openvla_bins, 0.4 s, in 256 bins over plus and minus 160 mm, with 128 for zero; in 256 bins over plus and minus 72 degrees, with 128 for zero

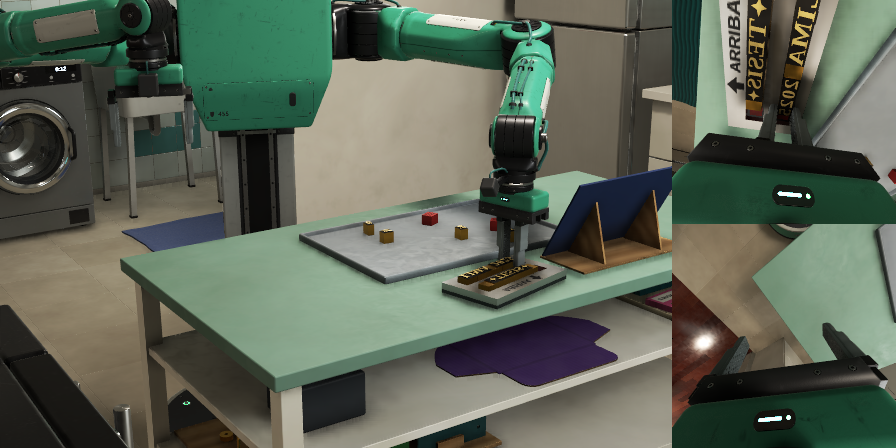R -311 -147 1727, 2 96 29, 99 -6 11, 110. L 298 56 1724, 2 96 29, -70 -20 69, 20. Base. Camera 1450, -2 -96 -29

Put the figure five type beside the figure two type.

128 128 128 128 128 128 255 128 128 128 128 128 128 79 128 128 128
